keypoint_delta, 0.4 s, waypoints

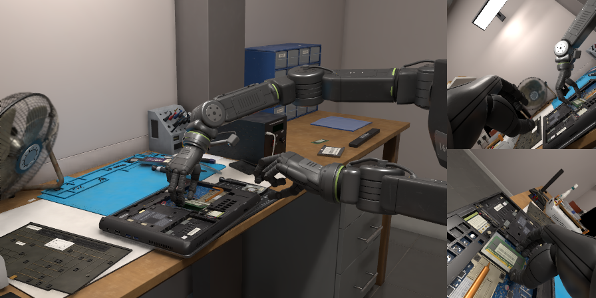R -86 412 1014, -5 100 -8, -52 -9 -85, 26, tips 12 23 103, 20 61 105, 6 61 105, -8 34 50, -18 34 45. L 79 304 803, -65 64 41, 54 77 -34, 23, tips 13 -22 105, 20 -57 106, 5 -57 105, -8 -34 55, -18 -33 50. Camera 450, 0 28 96, 100 0 0

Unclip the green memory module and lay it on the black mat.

R502503505488498478506499507t502519494i499488497m499488496r500500502l500500502 L500500500502504498497497501t500500500i500501500m500501500r500499500l500500500
